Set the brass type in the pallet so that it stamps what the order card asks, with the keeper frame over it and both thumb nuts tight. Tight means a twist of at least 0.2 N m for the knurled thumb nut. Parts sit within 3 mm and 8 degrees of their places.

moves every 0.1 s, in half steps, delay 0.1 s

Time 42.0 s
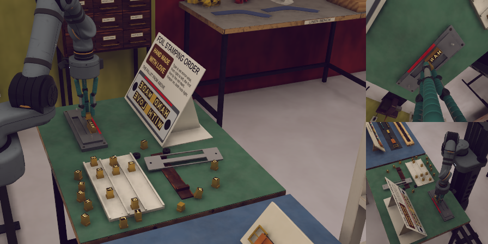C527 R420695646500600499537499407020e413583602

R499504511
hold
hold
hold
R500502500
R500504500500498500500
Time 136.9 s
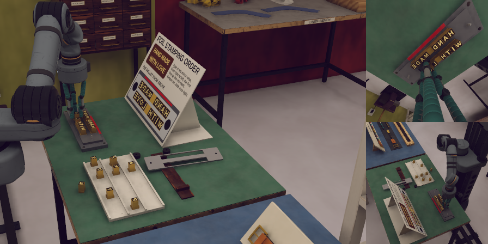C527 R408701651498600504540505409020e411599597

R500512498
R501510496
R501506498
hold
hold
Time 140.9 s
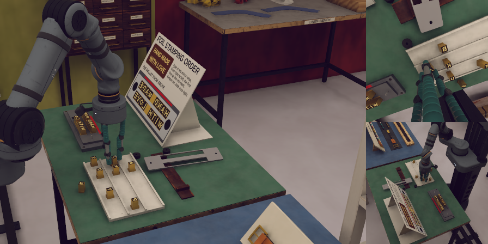C527 R450705586500600500571500429027e431586554

R500502500
hold
R500500500500500500495
R495492503
R484480510500498500500
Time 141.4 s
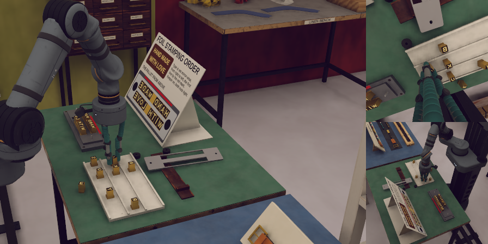C527 R449706586500600500571500429021e432587554

R461462526500496500505
R438452542500494500500
R419462555500492500500
R406480563500492500500
R402494568500492500500
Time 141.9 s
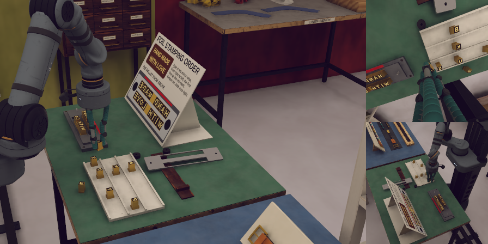C527 R437697594500600500574500432020e423581555

R401500566500492502500
R401508564500490502500e456516546
R405516565500490502500e456524548
R413532557500492502500
R428546549502494501500
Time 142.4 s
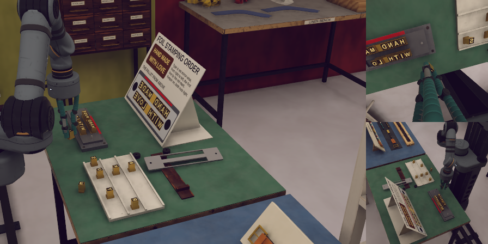C527 R410698611501600499579499439020e411585569

R453540533502496501500
R475524515
R493514504
R500510500
R502508501
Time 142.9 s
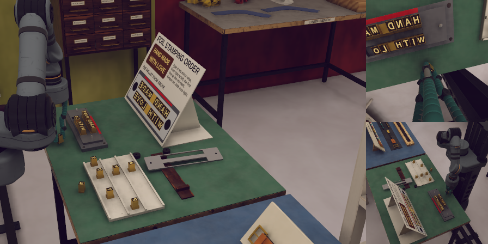C527 R399706619500600500581500441020e405591578

hold
R500502500
hold
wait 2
R500500500500500500515
R500500500500500500510
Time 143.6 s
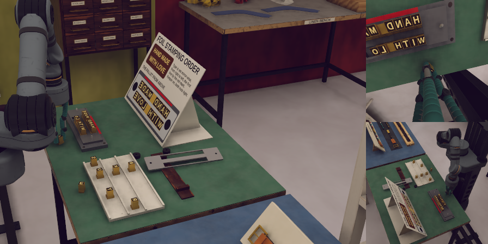C527 R399707619500600500581500441020e405592579

hold
hold
hold
hold
R500494500500498500500
R500482500500496500500
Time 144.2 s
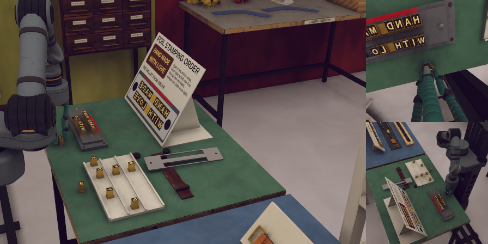C527 R399707619500600500581500441030e405592579

R502464500500482500500
R502446500500460500500
R503450497500432500505
R503472497498408500500
R505492497498396500500
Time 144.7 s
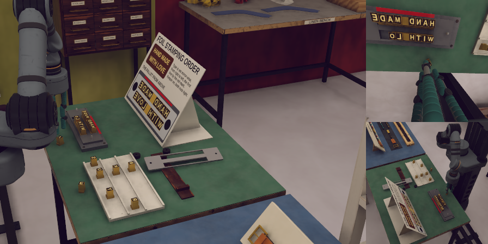C527 R399697618500600501595501468031e406585574

R504500499498392500500
R503500497500390500500
R505500497500390500500
R505500497500390500500
R505500497498390500500
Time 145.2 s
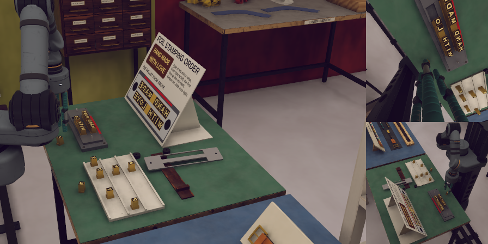C527 R400696618500600500578500563035e407583575

R503500497500388500500e501498498
R503500497500390500500
R505500497500390500500
R505500497500390500500
R505502497498394500500
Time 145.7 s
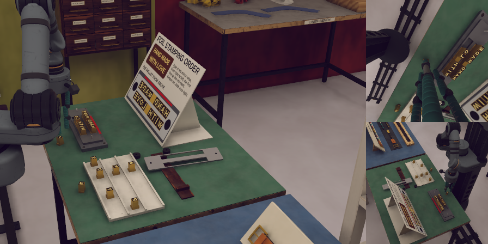C527 R402696617500600500486500599035e408582576

R503504497500402500500
R501510498500424500500
R501518498500454500500
R502516500500478500500
R502508500
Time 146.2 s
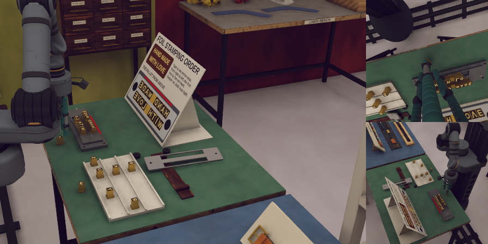C527 R403699616500600500420500560035e408581577

R500502500
R500500500500500500500
hold
R500500500
R500504500
R500508498
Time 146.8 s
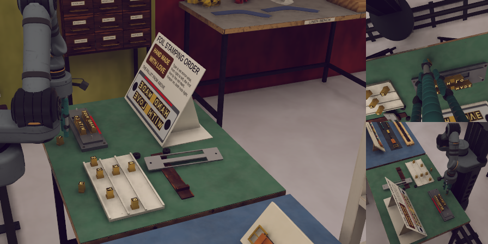C527 R403700616500600500419500558035e408582578

R500518498
R500532500
R500534500500500500493
R500524500
R500512500500500500484
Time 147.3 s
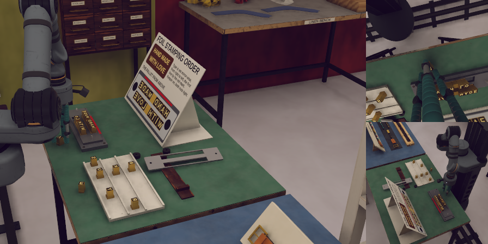C527 R403706616500600500419500558034e407585582

hold
hold
hold
R500494502500504500494
R501482504500512500500
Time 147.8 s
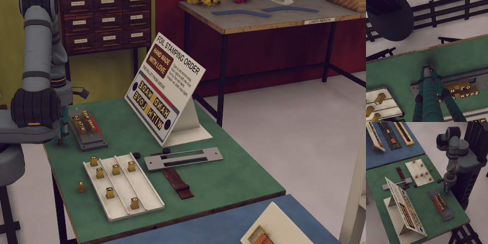C527 R403707616500600500419500558021e407586583

R501462512500534500500
R502442524501562498505e502482475
R502442534500586498500
R503462538500600500500
R504484542500606500500
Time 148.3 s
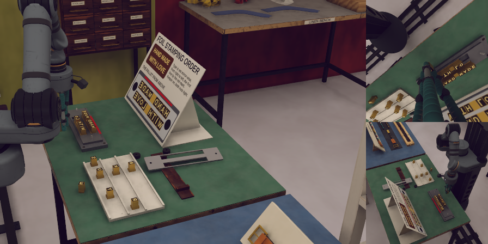C527 R403695621500600500460500591020e408583579

R504496540500608498500
R502500541500610498500
R502500541501610498500
R504500540502608500500
R504500540502608500500
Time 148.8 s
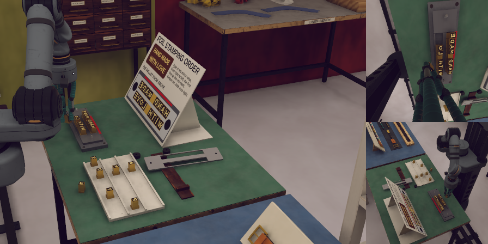C527 R404694631500600499548501588020e408586586

R504500540502610500500e503522522
R504500540501608498500e501526522
R504500540501608498500
R502500541503610497500
R502500541502610500500
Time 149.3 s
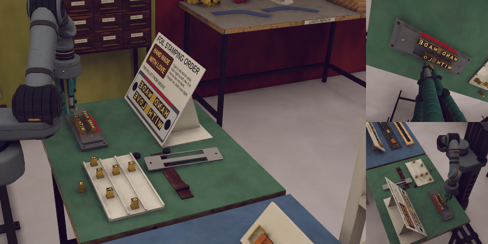C527 R405694644500600499600500495020e409591593

R504500540502608500500
R506500540501602498500
R503500536501596498500
R501502529502576500500
R502506516502546500500
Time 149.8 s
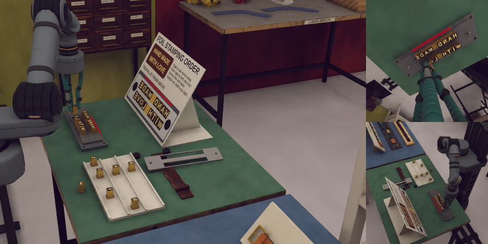C527 R406694654500600499554499416020e409596601

R501508506502520500500
R500504502
hold
R498498500500500500500
R500500500
hold
R500502498500496500500
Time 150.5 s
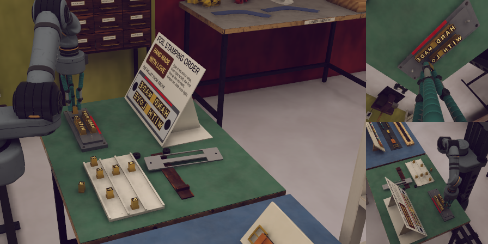C527 R406695655500600500541500409020e409598602

R500508498500494500500
R501516498
R501522498
R500524498
R500522498
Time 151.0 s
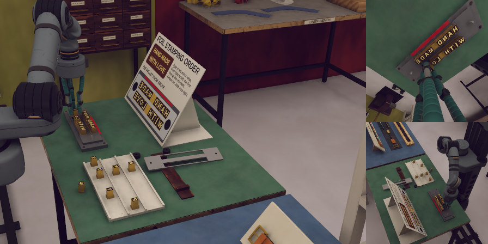C527 R406699655500600500543500410020e409599603

R501516498
R503512497
R501512496
R500510498
hold
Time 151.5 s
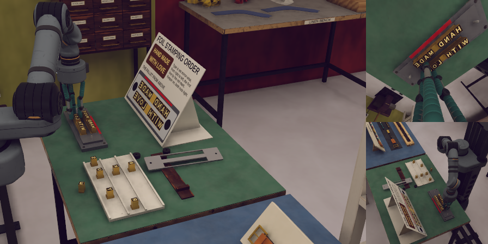C527 R406703654500600500543500410020e409601604

hold
R500502498500500500515
R500502498500500500505
hold
R500502500498500500500
hold
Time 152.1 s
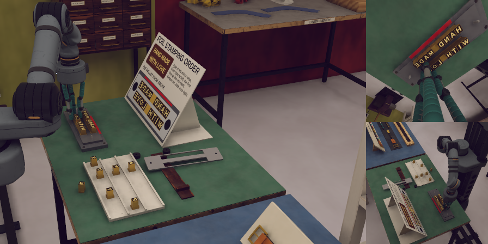C527 R406704654500600501543500410020e409601603

hold
R500492500
R500480500
R500470498500502500500
R501466496500504500500
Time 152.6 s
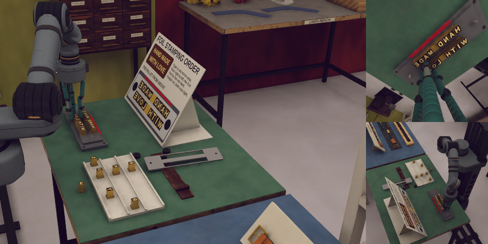C527 R406702654500600500543500410025e409600603

R508472475500514500500
R515486447500530500500
R522496416500548500510
R528498392500562500500
R531498379500568500500e516468401
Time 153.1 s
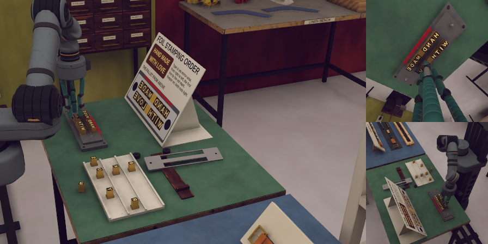C527 R408697646500600500528500404025e411593593

R533498376498570500500
R535498376498572500500
R533498376498572500500
R532500374498572500500
R532500374498572500500
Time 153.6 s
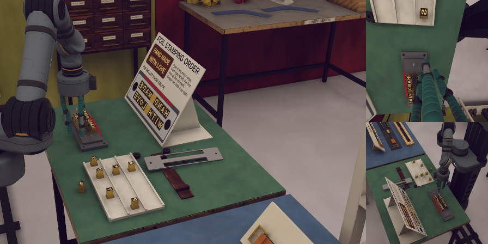C527 R418696614500600501464501407035e415584566

R533500376498572500500
R533498376498572500500
R532498374496572501500
R532498374496570501500
R532500383498566500500
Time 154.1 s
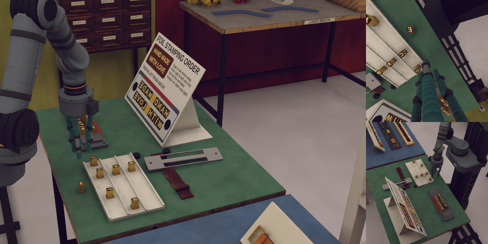C527 R428696577500600501410501456035e416577541

R529500394498562500500
R522504416498548500500
R512510450498528499500
R507512478498512499500
hold
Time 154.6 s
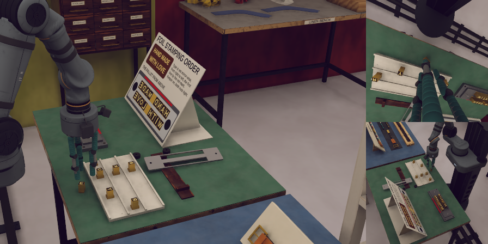C527 R434697553500600501400500502035e415575526

hold
hold
R500506500
R500514500
R500528500500502500500
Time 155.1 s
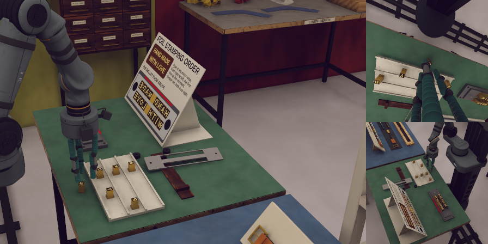C527 R435699551500600500400500505035e416575526

R500536502500502500493e512522522
R500530500
R500518500500500500485
hold
hold
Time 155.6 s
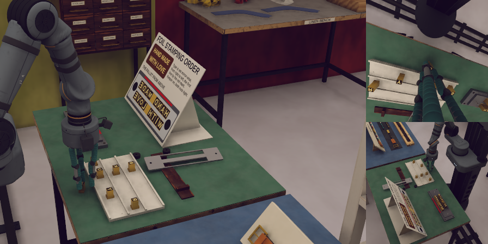C527 R435706551500600499400500506023e419580531

hold
R500498500500498500494
R498490509500494500500
R494476524500488500500
R485452555500470500505
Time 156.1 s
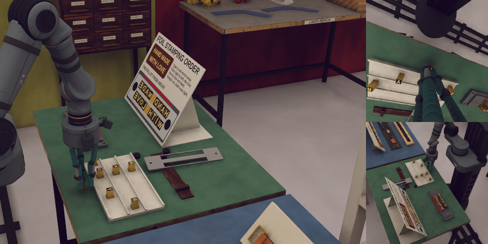C527 R435705552500600500400500504021e419579531

R477438588500452500500
R471450613500442500500
R467472624500434500500
R464490627500430502500
R464498627500432502500
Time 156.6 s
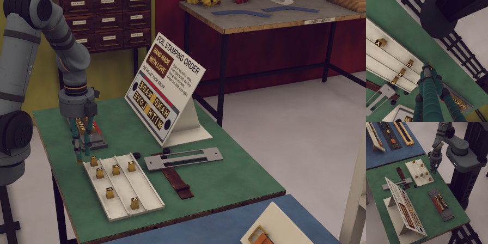C527 R428693575501600499408500461020e415576539

R466502626502432501500
R466502626502432501500
R464500627502432501500
R466500626502432500500
R466502626502432500500e488536590
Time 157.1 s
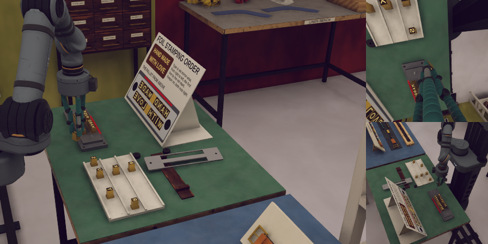C527 R419693606500600499445499417020e415582565

R466502626502432500500e485542595
R466500626502432501500e487542594
R467500624502434501500
R469502615504438499500
R473502599504446499500
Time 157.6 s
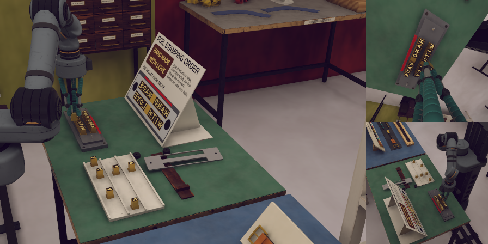C527 R409693643500600498512498401020e411593592

R482504566502462500500
R492506535502480501500
R499504513
R500500502502498500500
hold
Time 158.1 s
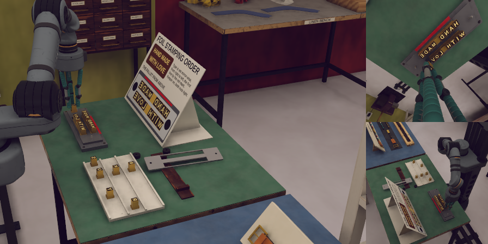C527 R404694659500600499541499409020e408599605

R500500500500500500500
hold
hold
hold
R501500498
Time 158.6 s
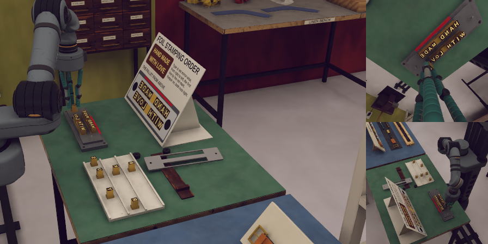C527 R404694659500600500541500409020e408599605

R503504495
R503512495
R501520498
R500524498
R500522498
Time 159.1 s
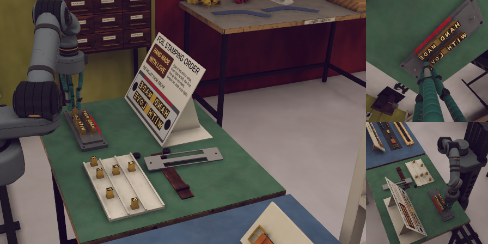C527 R405697658500600500541500409020e408600605

R500518498
R502514500
R500512500
R500510500
R500506498
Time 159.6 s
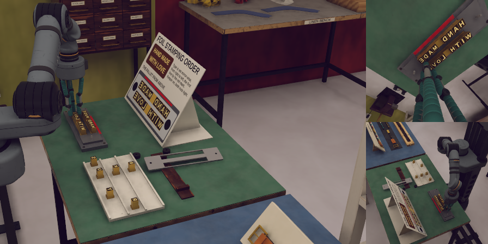C527 R405701658500600500541500409020e408603606

hold
hold
R500502500500502500514
R500502500500502500505
hold
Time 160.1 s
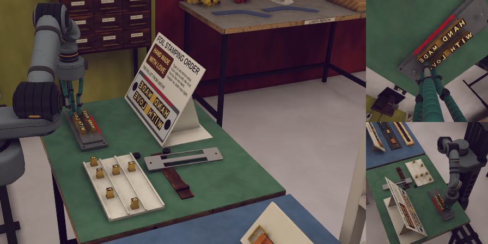C527 R405702658500600500541500409023e408603606

hold
R500494500
R500482498
R504472491
R514472480
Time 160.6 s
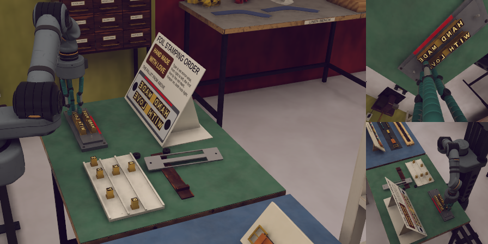C527 R405700658500600500540500409026e408602605

R532480455500500502500
R553490425503500503500
R571496406505502503540
R582498399505502503540
R587500402503502503540
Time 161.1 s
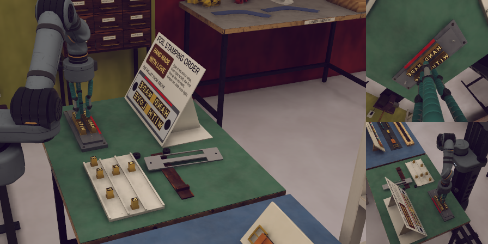C527 R418696640499600504540504408027e415594591

R590500407503502503540
R593500413503502503540
R597498418503502503540
R601500425503502503540e550502436
R604500430503502503540e551508442
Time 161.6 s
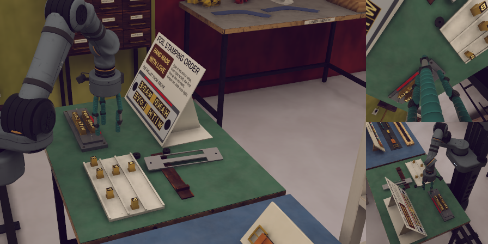C527 R443696617496600508538509408067e428587570

R609500433503502503532
R613500441505502503500
R614502446505502503500
R618502452505502503500
R622500459504502501500
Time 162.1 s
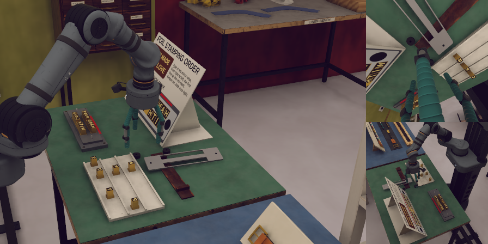C527 R474696601493599512536514408103e444591557

R625502462504502501500
R624508469504502501500
R617516475504502501500
R591524485
R556528492
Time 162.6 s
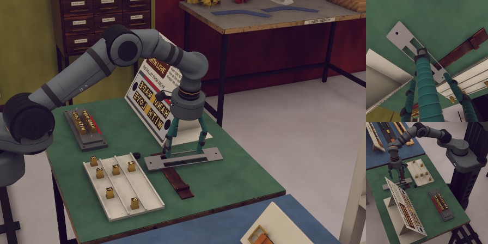C527 R506698592490598516534519408103e465603553

R525520500501500498500
R508508500
hold
hold
hold
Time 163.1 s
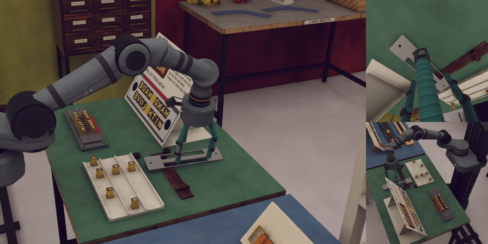C527 R511701592490598517535520408103e470609554

R499506502
R499514504500502498500
R500526506
R498534507502502500491
R497530505
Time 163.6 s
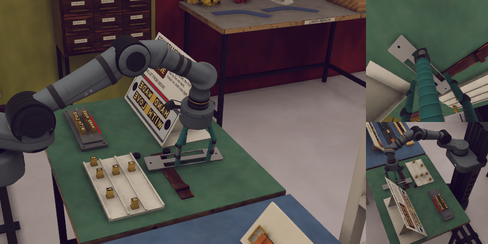C527 R511704593491598517534519408103e470610554

R499518502500500498481
R499508502
R500502502500500500500
hold
R498498500500500500493
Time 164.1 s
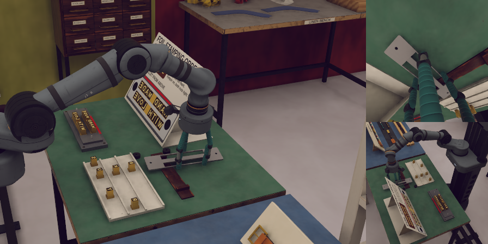C527 R511709593492598517534519408084e471612555

R487490499500502500500
R473474501499510502500
R440450501497522503500e455444486
R405436501493534504500e430422485
R382448505491542504500e419424491
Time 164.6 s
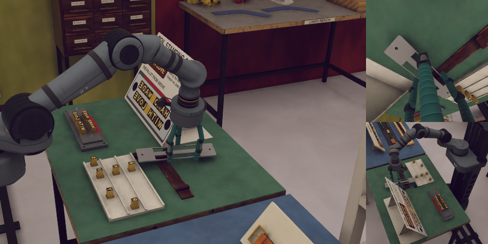C527 R504704594492598517525518405083e465605553

R371472514489546507500
R372492524489548507500
R376498531491548506500
R380498539491548506500
R383498544491550504500
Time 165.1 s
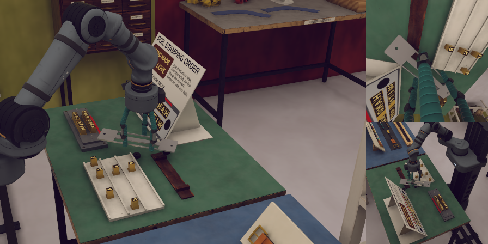C527 R468696599496599511478510403083e443589554

R388500555490550502500
R392500562492550502500
R396500570492550502500
R399500575494548501500
R404500586494548501500
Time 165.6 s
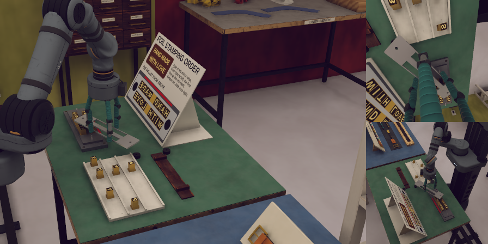C527 R438697614498600505436502423083e428586566

R408500591494548500500e455524573
R418500591496546499500e459532574
R430502584498540499500
R455506559500526498500
R477514533502514500500
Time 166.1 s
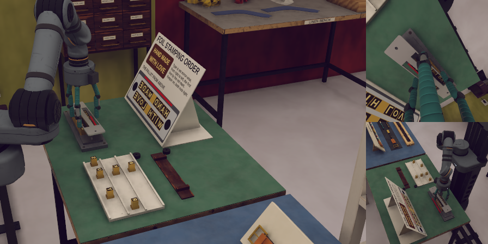C527 R417697635499600500412499453083e416592586

R493510512502506500500
hold
hold
hold
hold
R502498500500502500500
